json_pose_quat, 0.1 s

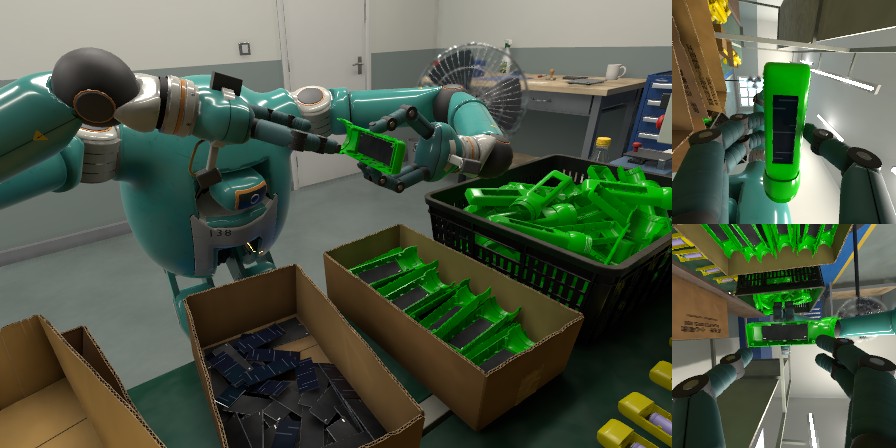R 489 -5 372, 10 93 -34, -99 11 1, 70, tips 0 -44 145, 12 43 147, -12 43 147. L 499 91 345, -11 -97 22, 3 21 98, 36, tips 0 27 144, 12 -26 146, -12 -26 146. Camera 925 -258 486, -76 49 -42, 56 83 -4
{"right": {"position": [0.489, -0.005, 0.372], "rotation": [0.426, -0.544, 0.613, 0.384], "gripper": 0.070, "thumb": [0.000, -0.044, 0.145], "index": [0.012, 0.043, 0.147], "middle": [-0.012, 0.043, 0.147]}, "left": {"position": [0.499, 0.091, 0.345], "rotation": [0.779, 0.625, -0.033, -0.045], "gripper": 0.036, "thumb": [0.000, 0.027, 0.144], "index": [0.012, -0.026, 0.146], "middle": [-0.012, -0.026, 0.146]}}

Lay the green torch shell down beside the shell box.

{"right": {"position": [0.487, -0.040, 0.376], "rotation": [0.425, -0.544, 0.612, 0.385], "thumb": [0.000, -0.043, 0.145], "index": [0.012, 0.042, 0.147], "middle": [-0.012, 0.044, 0.147]}, "left": {"position": [0.497, 0.100, 0.338], "rotation": [0.724, 0.687, -0.042, -0.049], "gripper": 0.022, "thumb": [0.000, -0.005, 0.131], "index": [0.012, -0.001, 0.136], "middle": [-0.012, -0.002, 0.137]}}
